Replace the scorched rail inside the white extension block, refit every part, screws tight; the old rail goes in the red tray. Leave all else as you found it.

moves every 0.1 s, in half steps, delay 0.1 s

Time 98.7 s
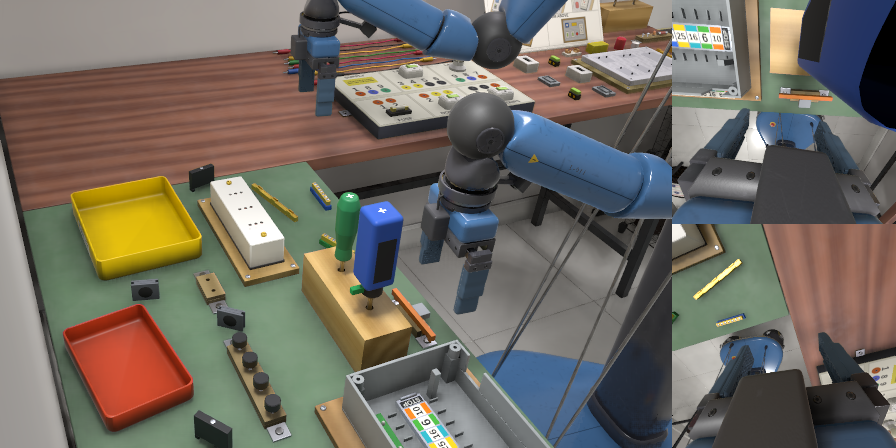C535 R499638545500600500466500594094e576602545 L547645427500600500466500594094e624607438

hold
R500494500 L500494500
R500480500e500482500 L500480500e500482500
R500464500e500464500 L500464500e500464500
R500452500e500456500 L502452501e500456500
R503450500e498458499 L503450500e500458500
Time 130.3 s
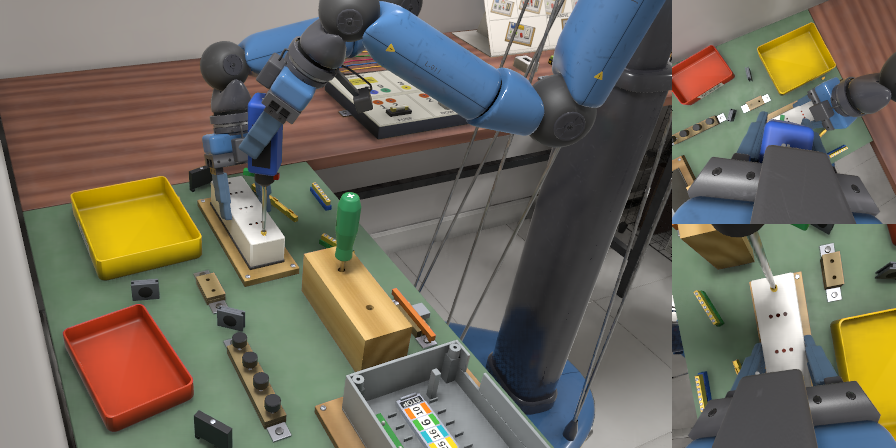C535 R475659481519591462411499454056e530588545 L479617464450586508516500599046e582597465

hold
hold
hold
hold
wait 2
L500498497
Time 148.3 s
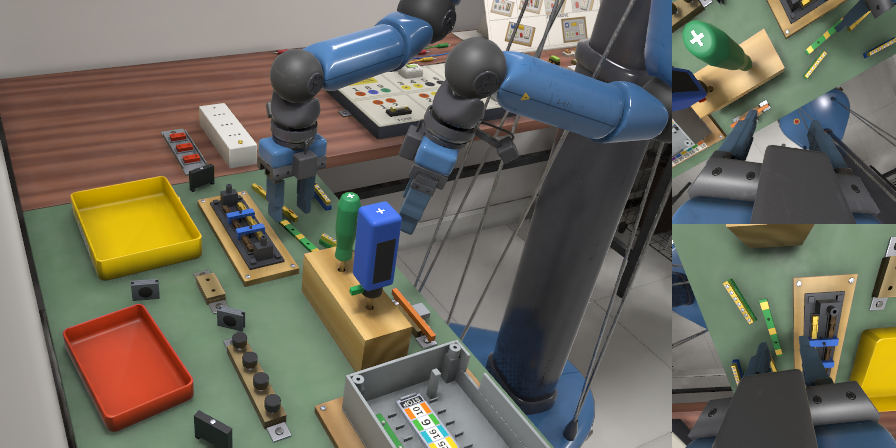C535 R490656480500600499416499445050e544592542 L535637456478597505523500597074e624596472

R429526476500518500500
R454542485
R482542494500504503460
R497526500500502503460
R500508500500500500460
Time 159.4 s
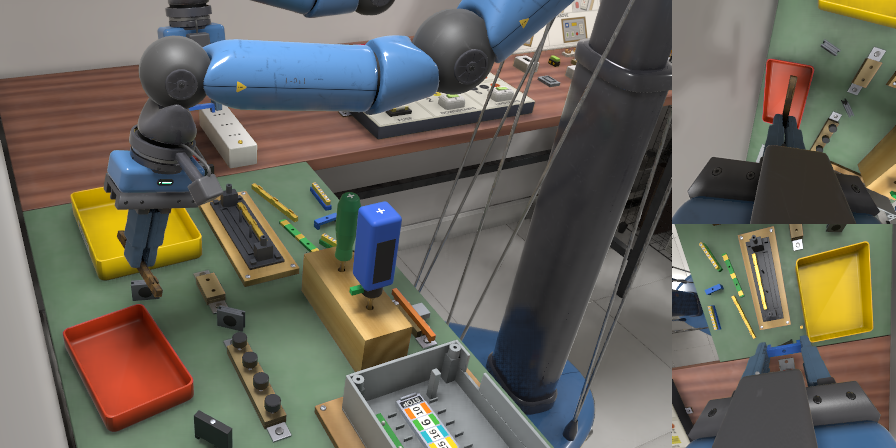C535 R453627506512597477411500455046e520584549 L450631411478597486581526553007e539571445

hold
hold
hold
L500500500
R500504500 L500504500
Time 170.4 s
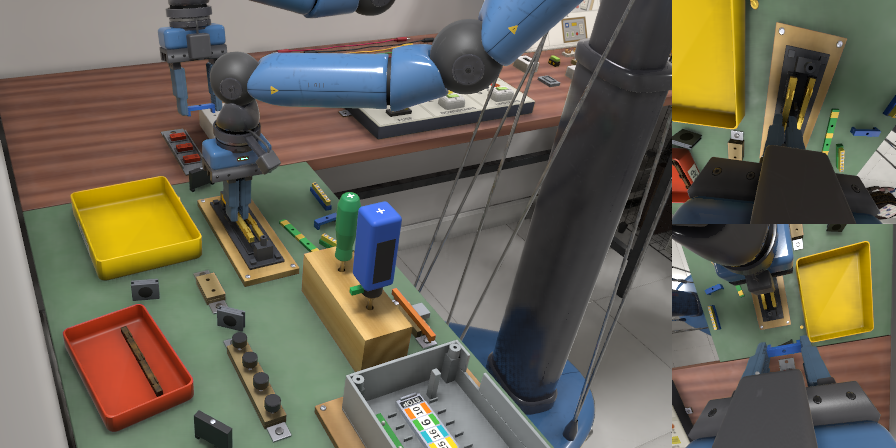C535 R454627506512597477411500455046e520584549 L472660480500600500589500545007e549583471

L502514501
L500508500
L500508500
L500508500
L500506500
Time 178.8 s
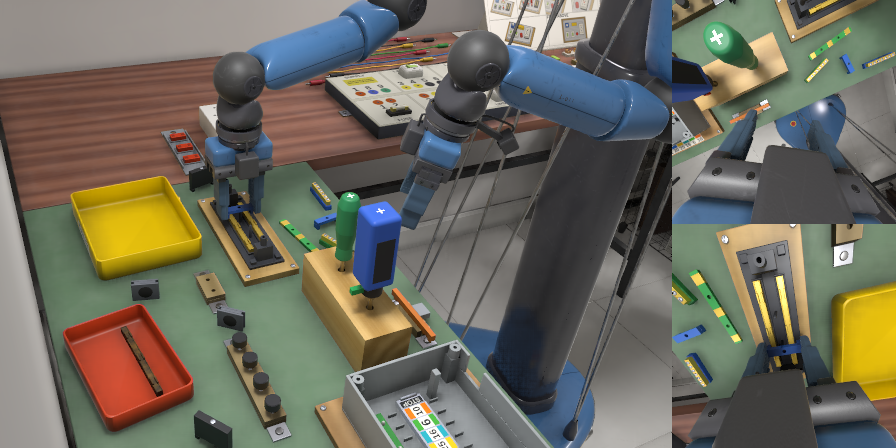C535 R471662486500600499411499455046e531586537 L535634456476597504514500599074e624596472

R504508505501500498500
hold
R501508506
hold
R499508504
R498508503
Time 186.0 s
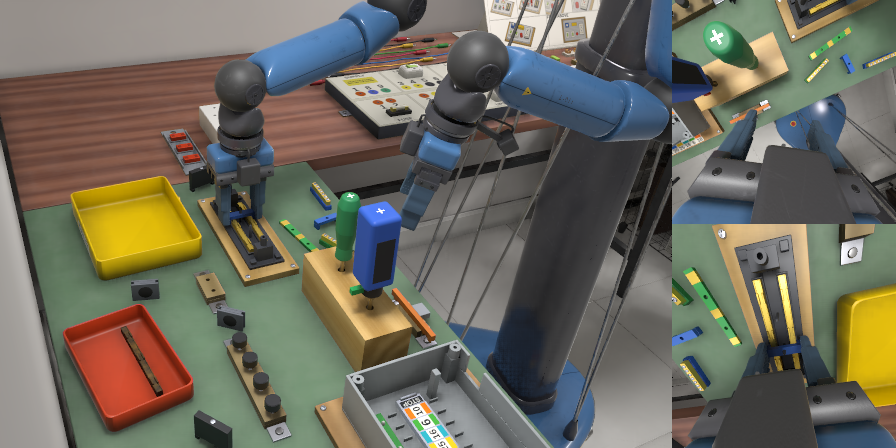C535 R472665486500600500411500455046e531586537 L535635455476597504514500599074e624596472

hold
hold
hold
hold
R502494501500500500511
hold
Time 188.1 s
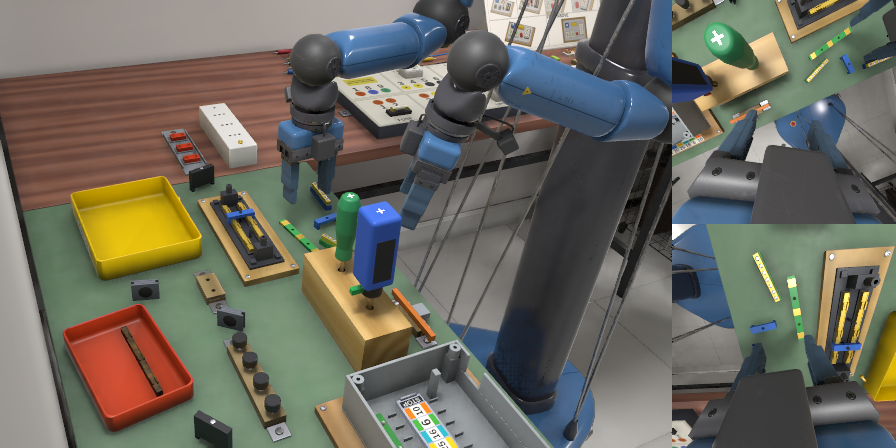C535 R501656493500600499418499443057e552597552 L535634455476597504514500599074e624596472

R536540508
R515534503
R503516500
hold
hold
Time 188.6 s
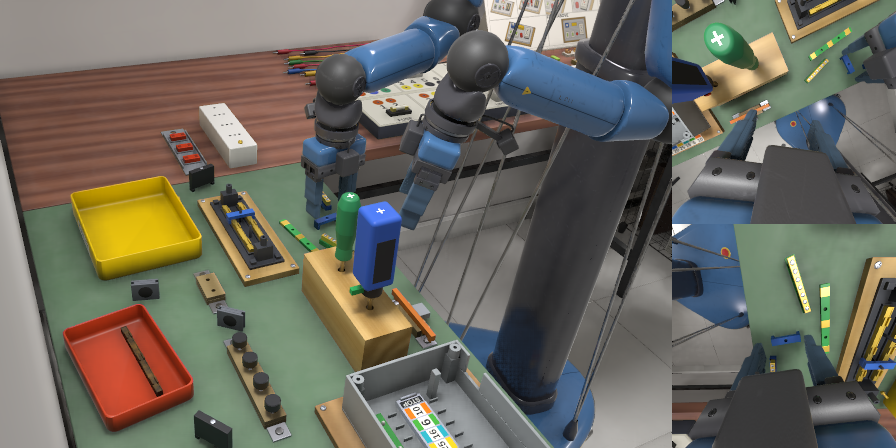C535 R508663495500600500420500440057e558598558 L535634455476597504514500599074e624596472

hold
R502514501
R500528500
R500530500
R500526500500500500460
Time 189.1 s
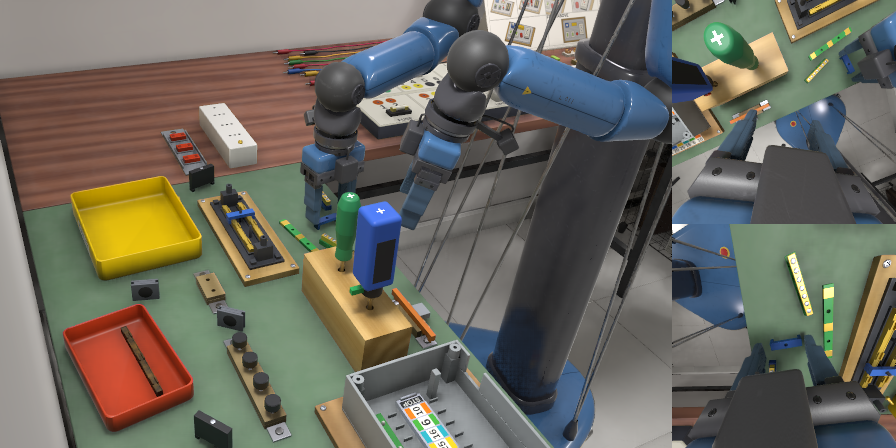C535 R508667495500600500420500440057e558598557 L535634455476597504514500599074e624596472

R500516500500500500460
R500506500500500500460
R500502500500500500460
R502502501500500500490
R502502501500500500490
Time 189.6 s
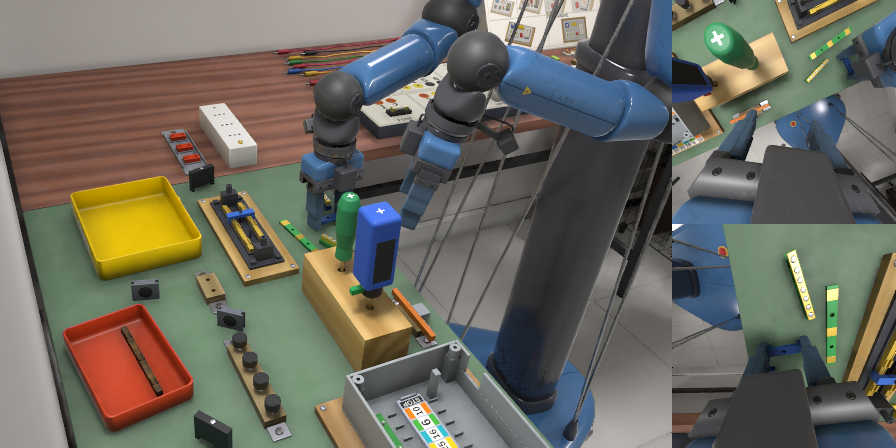C535 R508670495500600500420500440046e557598557 L535634455476597504514500599074e624596472

R500502500501500498490
hold
hold
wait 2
R502480501
R500456500
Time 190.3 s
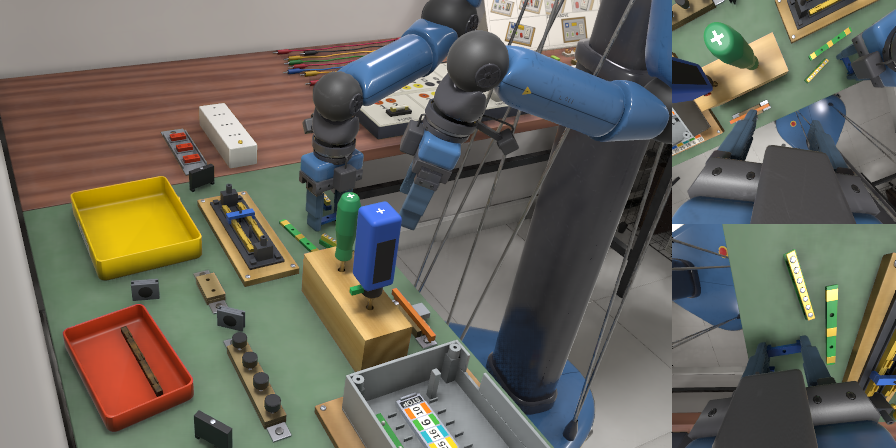C535 R508670495500600500420500440046e557598556 L535634455476597504514500599074e624596472

R487438493
R472432485500504500500
R449450468500508500500
R430476457500512500500
R419492452500514500500
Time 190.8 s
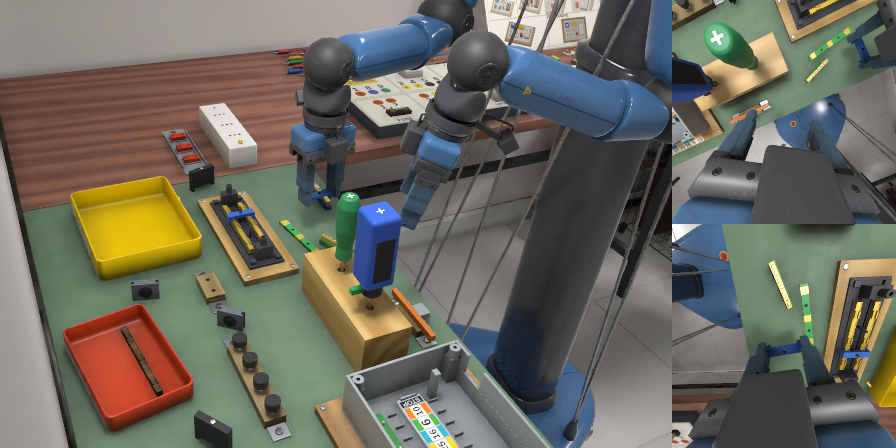C535 R502655491500600500418500442046e553597552 L535634456476597504514500599074e624596472

R417498451500514500500
R422504454499512502500
R433510459499510502500
R455520473499508502500
R476528485499506502500
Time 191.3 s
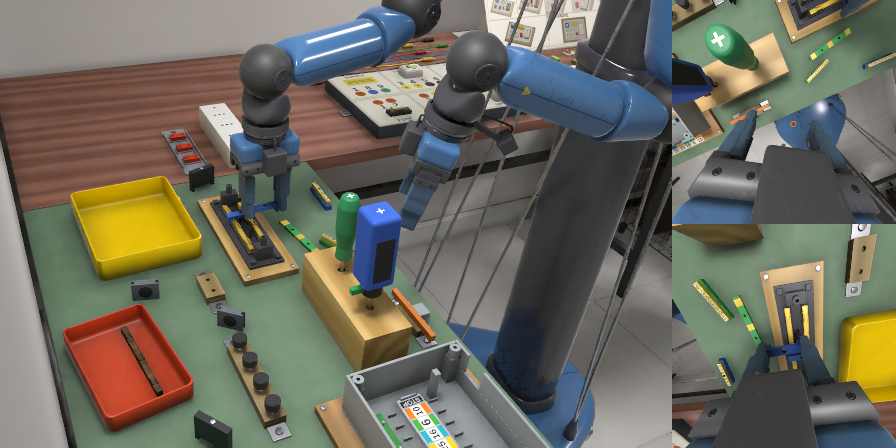C535 R481656478501600500412501453046e535587536 L535635455476597504514500599074e624596472

R491526496
R497516498
R500512500
R502510501
R500508500
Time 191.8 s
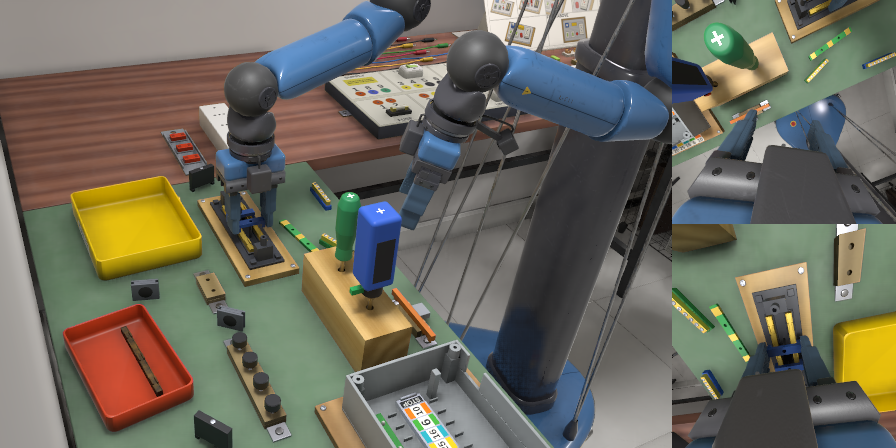C535 R477662476500600500411500455046e531584532 L535634455476597504514500599074e624596472

R502510501
hold
hold
hold
R503508500501498498500
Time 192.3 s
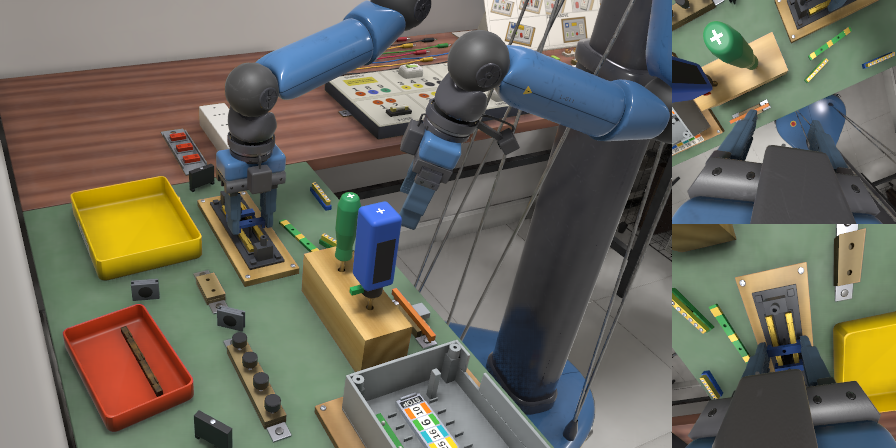C535 R477662476500600499411499455046e531584532 L535634456476597504514500599074e624596472

hold
R503508500500502500500
R502508501500500500500
R500506503
R499502504
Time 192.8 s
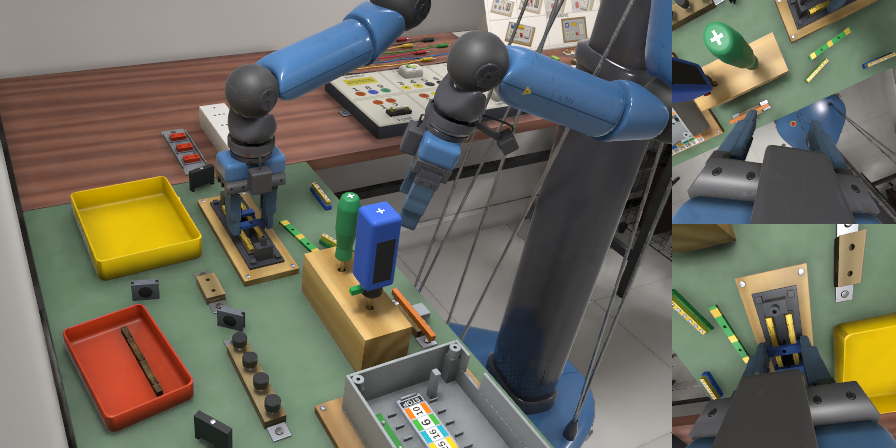C535 R477662476500600499411500455046e531584532 L535635455476597504514500599074e624596472

R498500503500502500500
hold
R497500500502498501500
R500500500
R500500500500502500500
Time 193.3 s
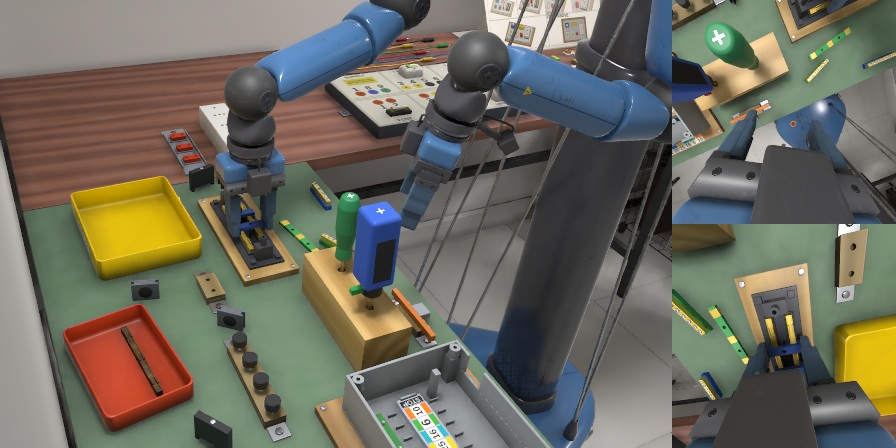C535 R477663476500600499411500454046e531584532 L535634455476597504514500599074e624596472

R502498501500502500500
R500498503
hold
hold
R500510503
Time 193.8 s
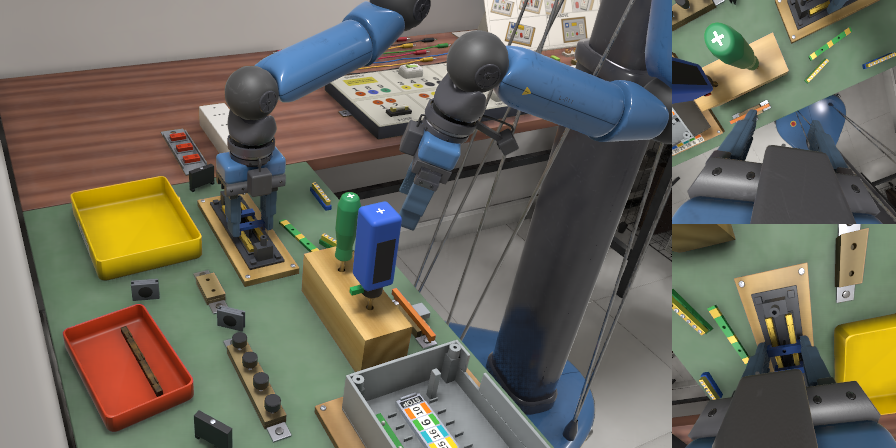C535 R477663476500600500411500455046e531584532 L535635455476597504514500599074e624596472

R500520503
R500528503
R500530503
R502532504
hold
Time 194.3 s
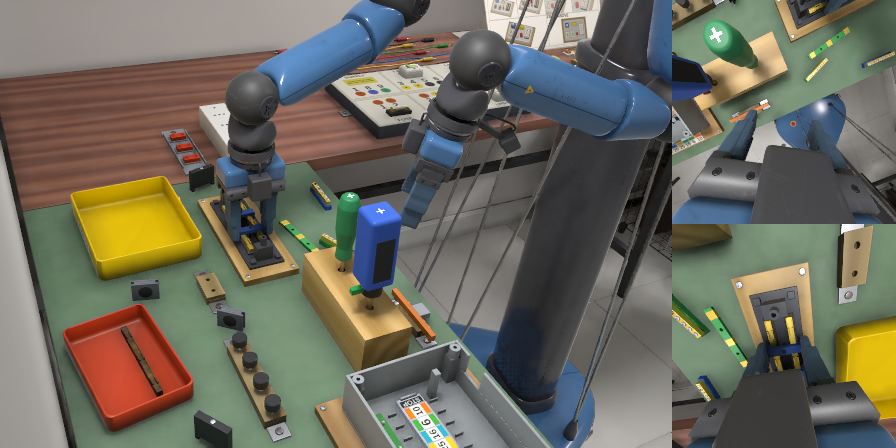C535 R477664476499600499411499455046e530582531 L536634456476597504514500599074e624596472

R501520506
R502508504
R502500504
R500496503
R500494503
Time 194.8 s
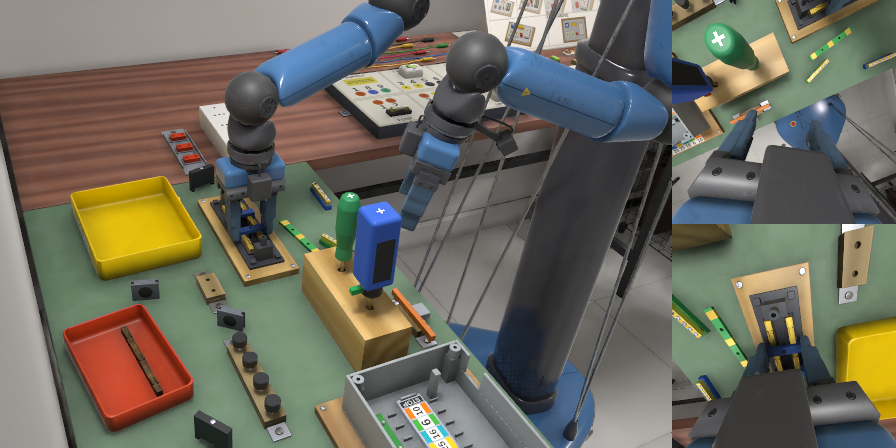C535 R477664476500600500411500455046e531584532 L534635455476597504514499599074e624596472

hold
hold
hold
R500494503500500500511
hold
hold
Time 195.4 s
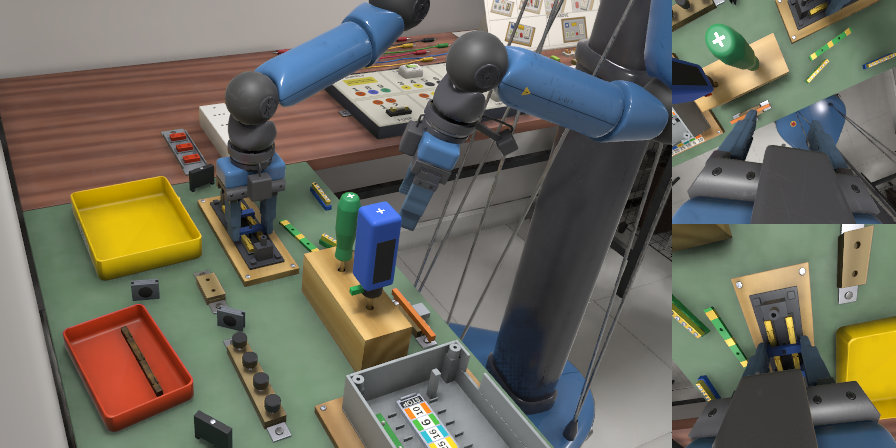C535 R477664476500600500411499455047e531584532 L535635455476597504514499599074e624596472

hold
R500492500
R500480500
R515468503501496498467
R543458511501488498500
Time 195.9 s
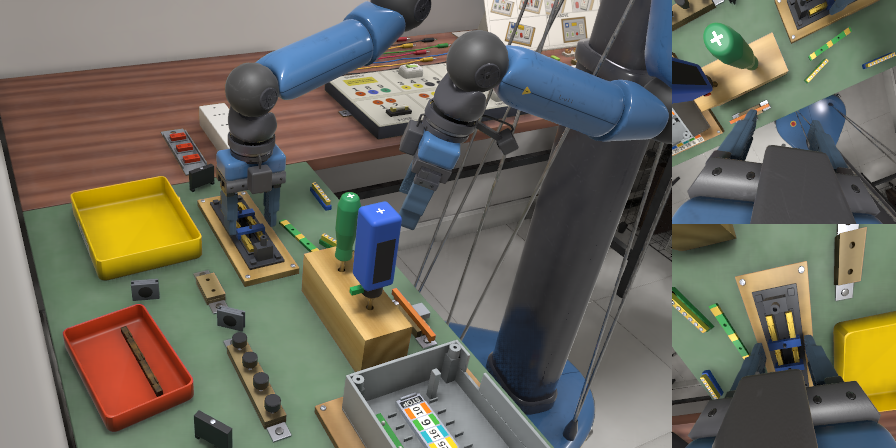C535 R477661477500600500411500455057e532584533 L535635455476597504514500599074e624596472

R571470521500482500500
R589500530500480500500
R580530525500482500500
R548552515500488500500
R518546506
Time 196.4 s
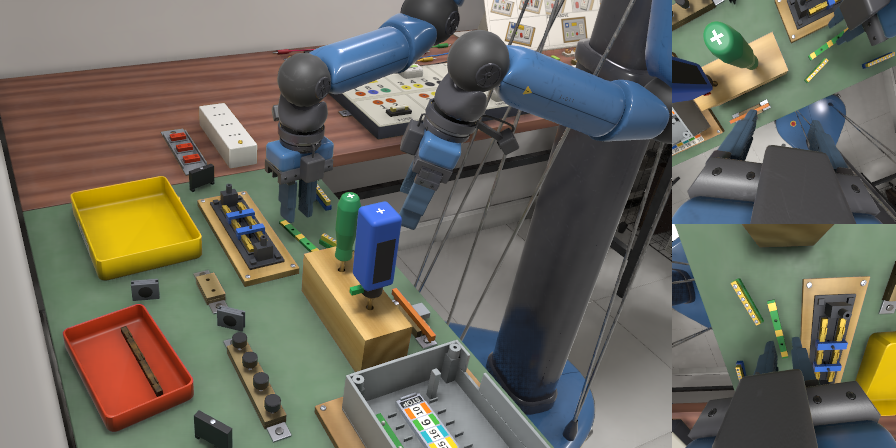C535 R496660482500600500419499441024e546593543 L535634456476597504514500599074e624596472

R504524501
hold
hold
hold
hold
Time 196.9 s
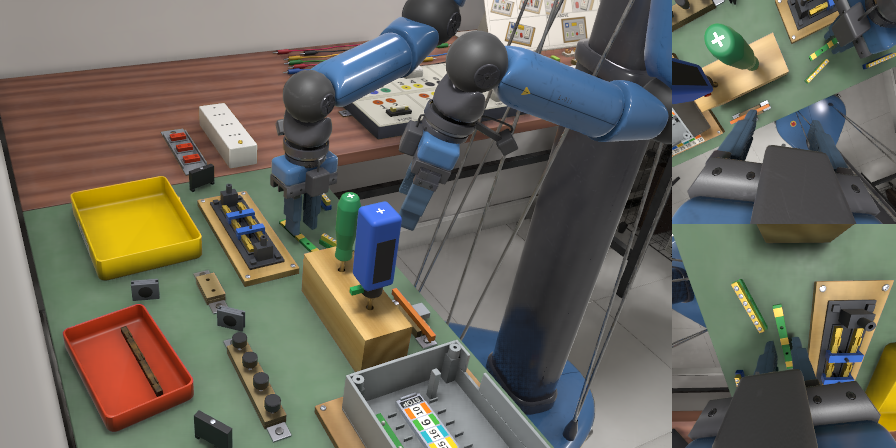C535 R497665482500600500420500441024e547594544 L535635455476597504514500599074e624596472

hold
hold
R499498502
hold
R502500501
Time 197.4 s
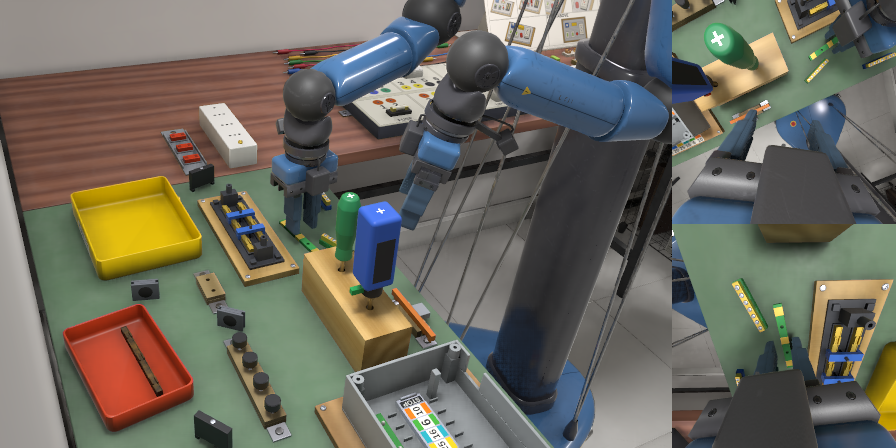C535 R497665483500600500420500441024e547594544 L535635455476597504514500599074e624596472

hold
R500504500
R500522500
R500536500
R500526500
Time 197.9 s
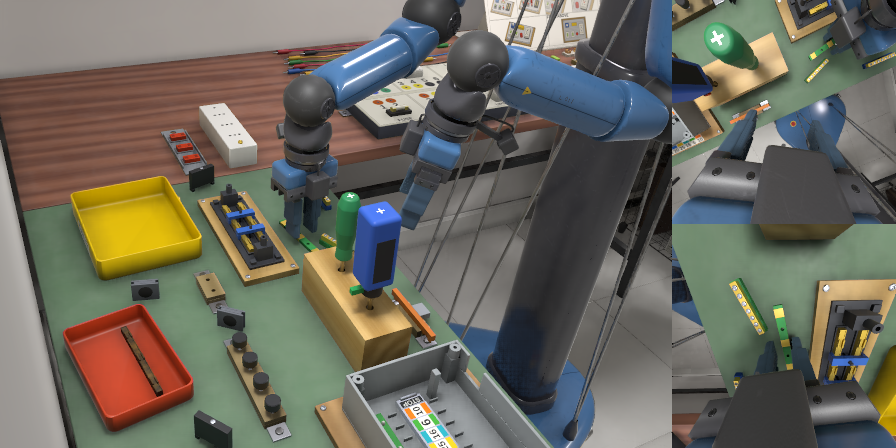C535 R498668483500600500420500441024e547594544 L535634455476597504514500599074e624596472

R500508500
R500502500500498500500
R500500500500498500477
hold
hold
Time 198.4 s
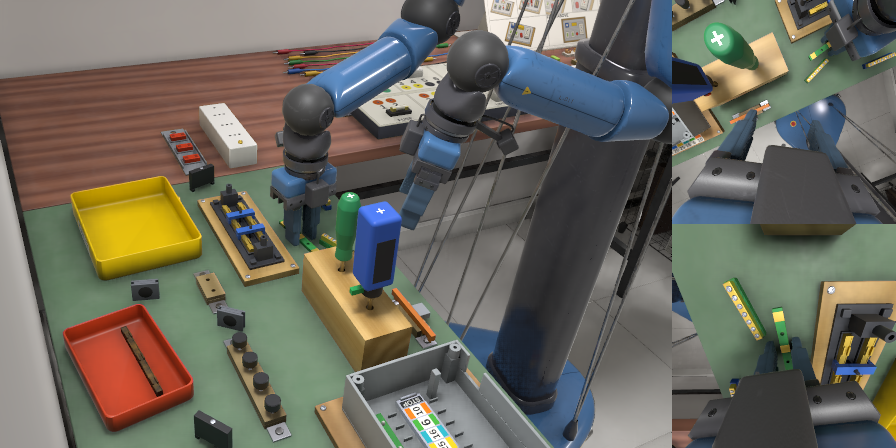C535 R497670483500600500420500440024e546593543 L535634455476597504514500599074e624596472

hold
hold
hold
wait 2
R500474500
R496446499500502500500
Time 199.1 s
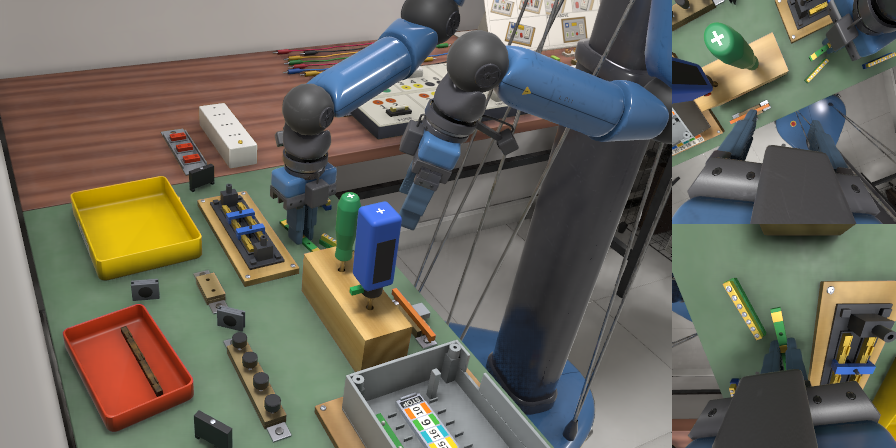C535 R497670483500600500420500440011e546593543 L535635455476597504514500599074e624596472

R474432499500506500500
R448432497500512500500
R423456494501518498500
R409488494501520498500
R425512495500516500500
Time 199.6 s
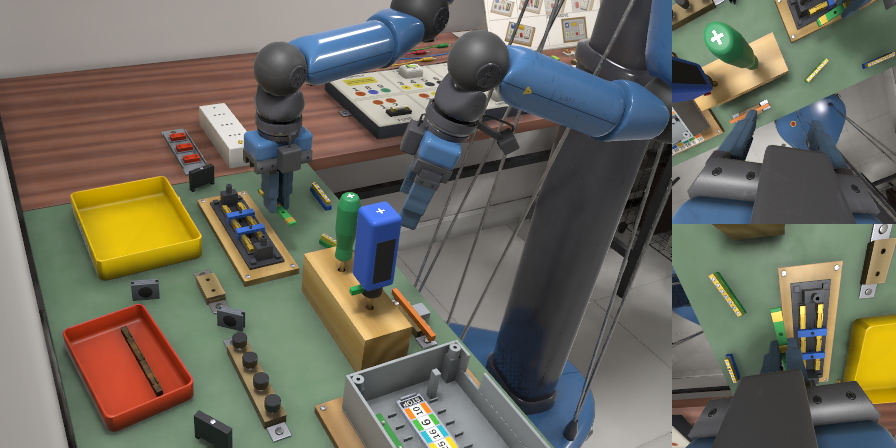C535 R484655482501600500414501449011e541591541 L535634455476597504514500599074e624596472

R451522497499510502500
R478520499
R496514499
R502510501
R500508500
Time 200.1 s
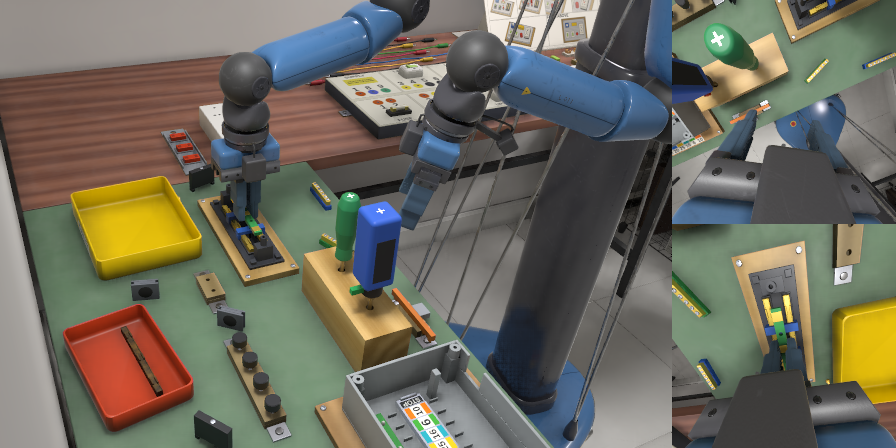C535 R475660481500600500411500454011e532586535 L535634455476597504514500599074e624596472

hold
hold
R502504501
hold
hold
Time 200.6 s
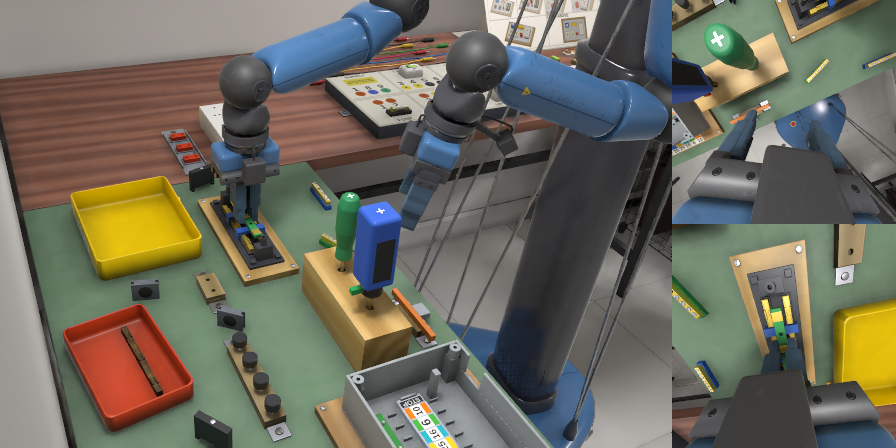C535 R475661481500600500411500454011e532586535 L535635455476597504514500599074e624596472

hold
R502502501
R502506501500500500512
hold
hold
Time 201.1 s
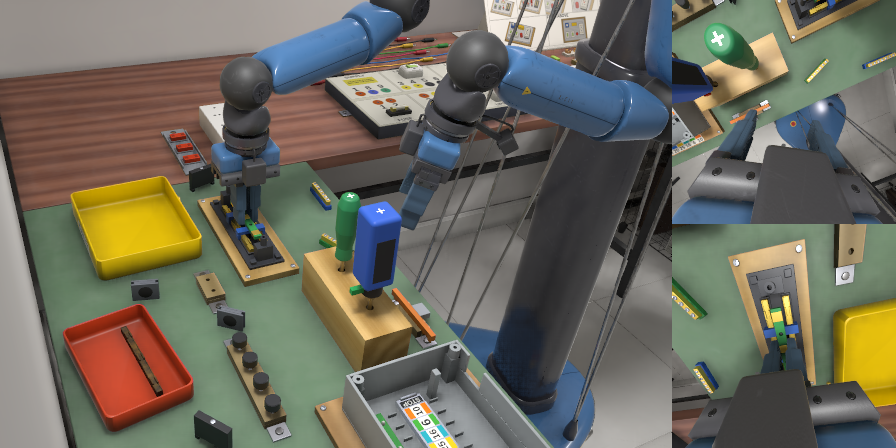C535 R475661481500600499411499455011e532586535 L535634455476597504514500599074e624596472

hold
R500496500
R500486500
R498474503500500500538
R484468526
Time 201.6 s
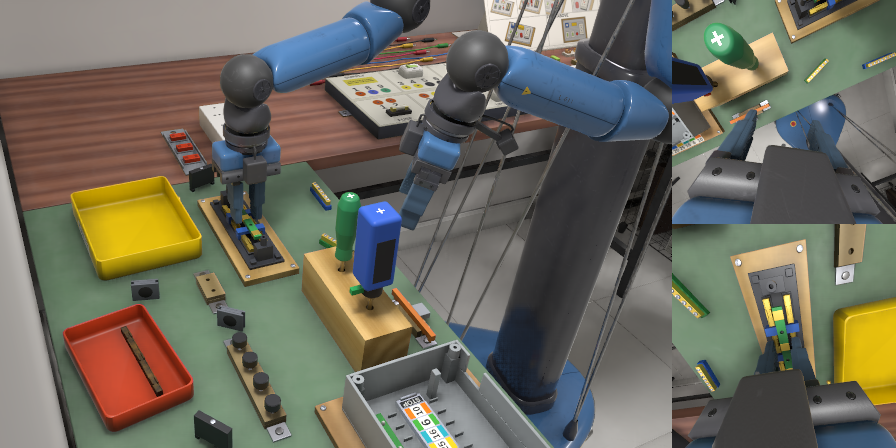C535 R475660481500600500411500455030e532586536 L535635455476597504514500599074e624596472

R472470553
R459482574
R451494586
R449500592
R449498592
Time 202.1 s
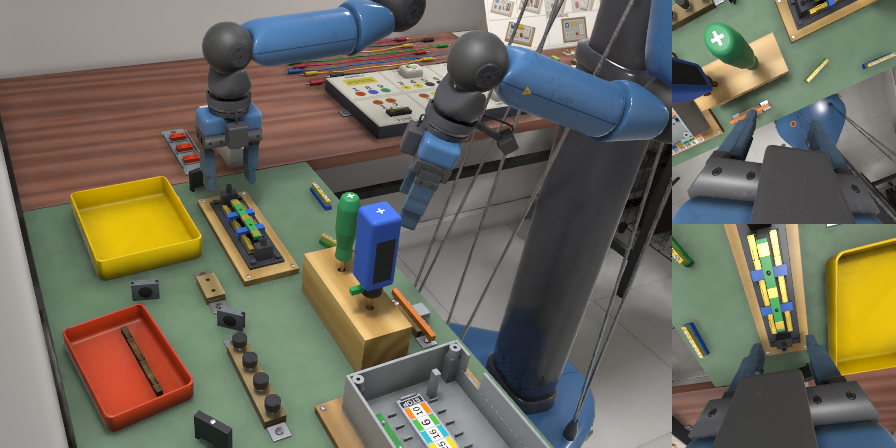C535 R465655499500600499411500455061e531588543 L535634455476597504514500599074e624596472

R450500590
R450500590
R449500589
R449500589
R448498590
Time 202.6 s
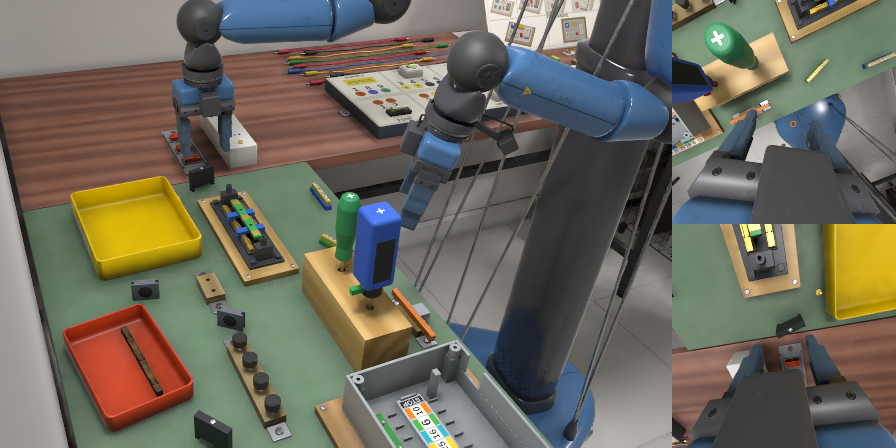C535 R451655524500600499411500455061e526588552 L535634455476597504514500599074e624596472

R450502590
R452512584
R459524574
R472538549
R489546522
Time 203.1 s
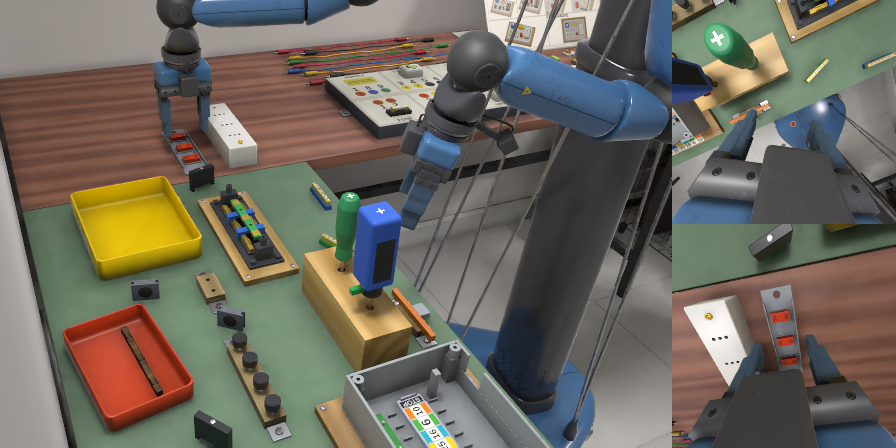C535 R438659547500600499411500455061e516584559 L535634455476597504514500599074e624596472

R498530506
hold
hold
hold
R498524499
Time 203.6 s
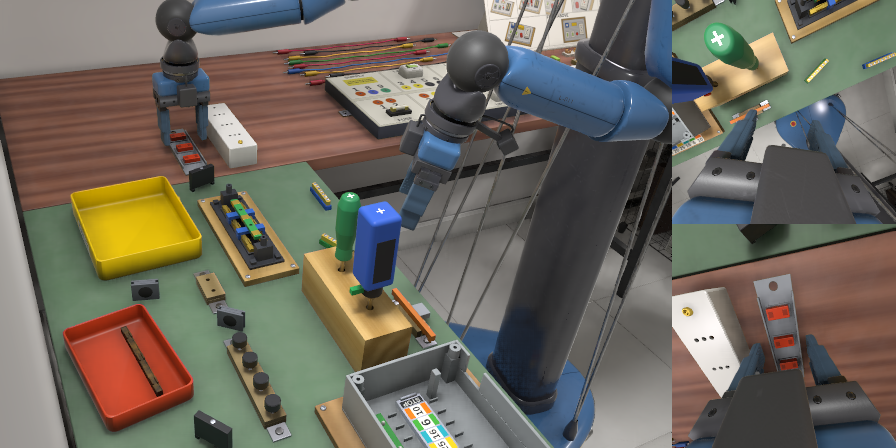C535 R437664549500600500411500455061e513581560 L535635455476597504514500599074e624596472

R498544499500500500460
R500530500500500500460
R500508500500500500460
R500500500500500500460
R500498500500500500490
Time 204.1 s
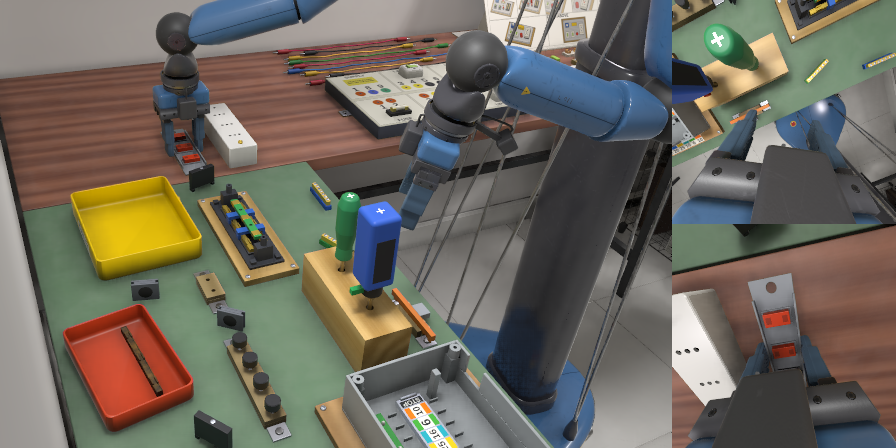C535 R437670549500600500411500455047e509579560 L535635455476597504514500599074e624596472

R500498500500500500490
R500500500500500500490
R500500500
hold
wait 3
R500474500
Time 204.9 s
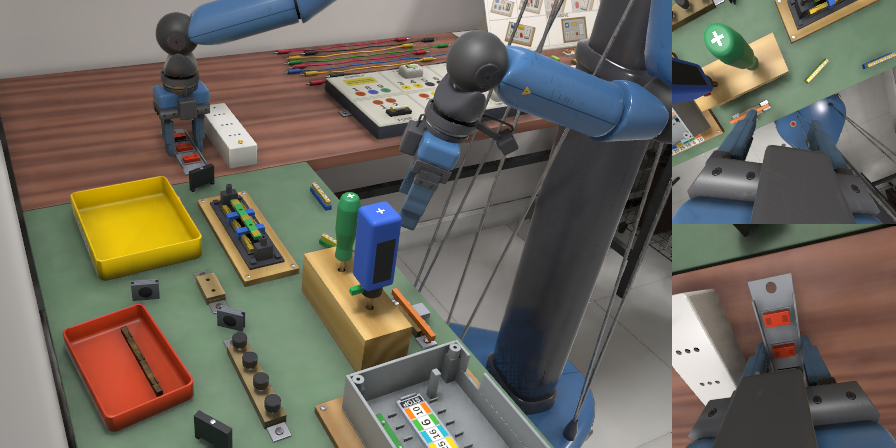C535 R437670549500600500411500455046e509578560 L535635455476597504514500599074e624596472

R501446498
R508426489
R517420473
R532442444
R545472419
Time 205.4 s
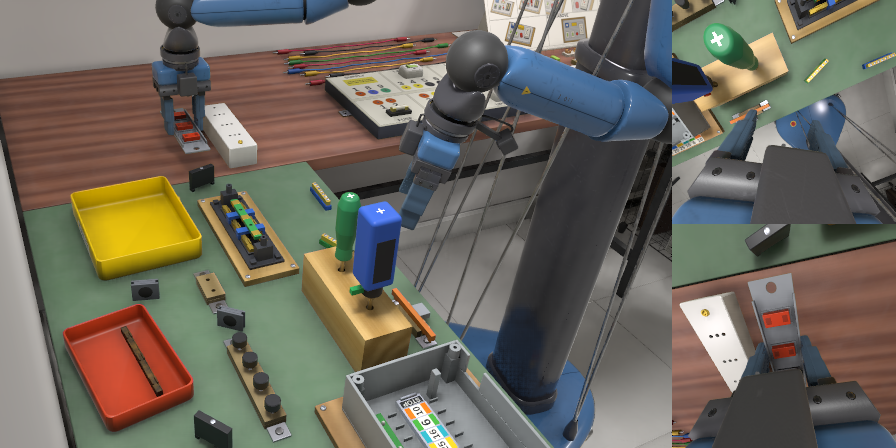C535 R439656546500600500411500455046e517584559 L535634455476597504514500599074e624596472

R552492410
R552498407
R552500407
R554500408
R552500410
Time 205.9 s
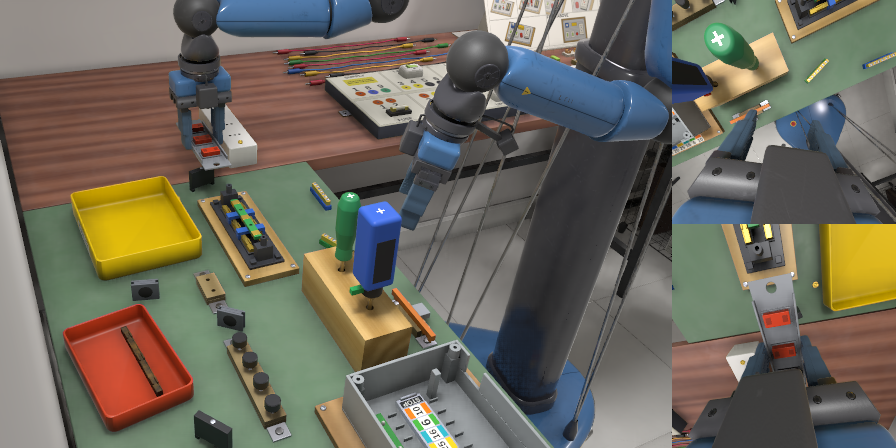C535 R452652522500600500411500455046e526588552 L535635455476597504514500599074e624596472

R551500408
R551500408
R551500408
R550500413
R547500418
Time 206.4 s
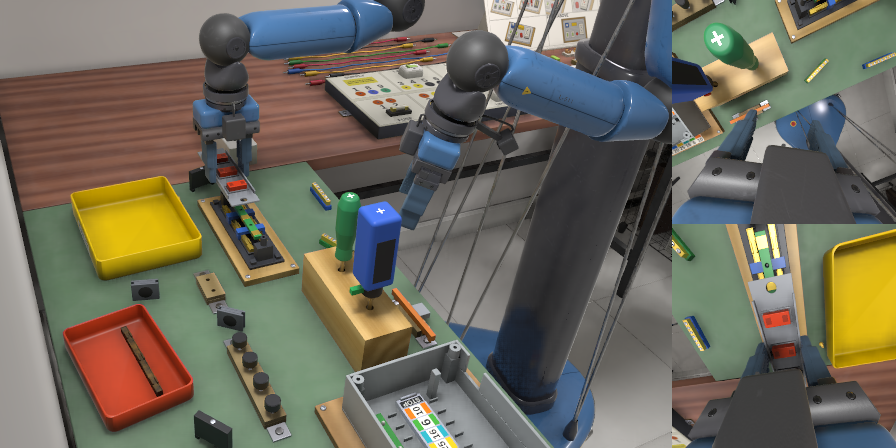C535 R467652496500600500411500455046e531588543 L535635455476597504514500599074e624596472

R535508437
R525516459
R512516479
R502512494
R499510502
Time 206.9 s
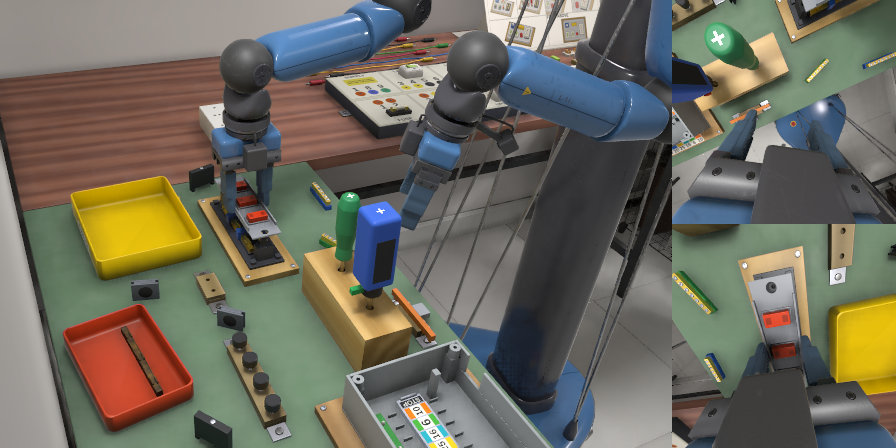C535 R475655481500600500411500455046e532586536 L535635455476597504514500599074e624596472

R499508502
R500504500
hold
hold
R502506501 L501492488499490504500
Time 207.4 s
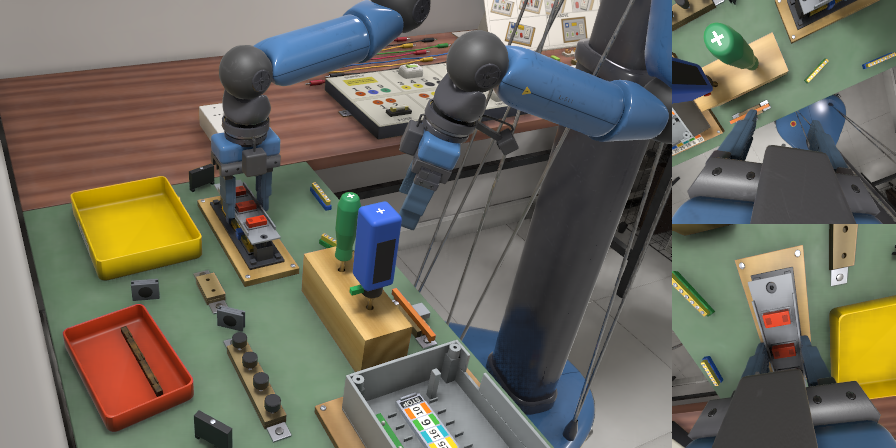C535 R475657481500600500411500455046e532586536 L535635455476597504514500599074e624596472

R502512501 L502484477500482507500
R502514501 L503478468500476510500
R500512500500500500515 L502474462501472513500
R500506500 L503472458500470514500
R500500500 L503472458498470513500
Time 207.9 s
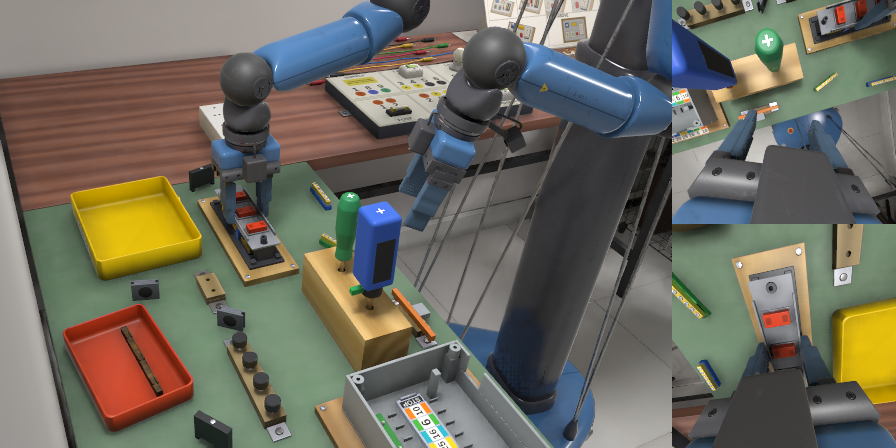C535 R475660481500600500411500455046e532586535 L535630449469595499497500600074e626595475

R500488500 L503470458498470513500
R498474506500498500511 L503472458497470515500
R494474533497500498500 L503472458495472514500
R487480562491500496500 L505472459495472511500
R481488585487500493500 L504476466495474511500
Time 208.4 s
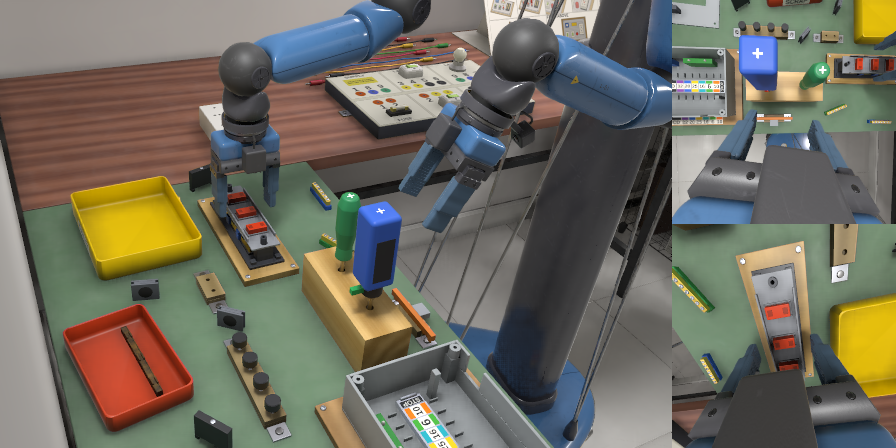C535 R474656484501600499411500454072e533587538 L536622437458590487469499595074e628594480

R479496595487500493500 L501482474496480509500
R476500599487500493500 L502490484
R477500597486500492500
R477500597486500492500
R477500597487500493500
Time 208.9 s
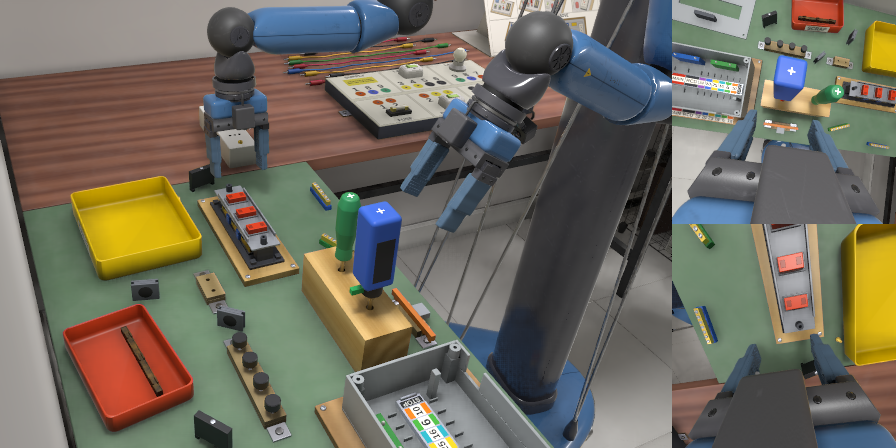C535 R469654510507599485411500454072e536593553 L537618431455587478456499590074e628593482

R477498597487500493500
R479498598487500493500
R479500598487500491500 L500498500500498500500
R477500597487500491500
R477498594487502493500
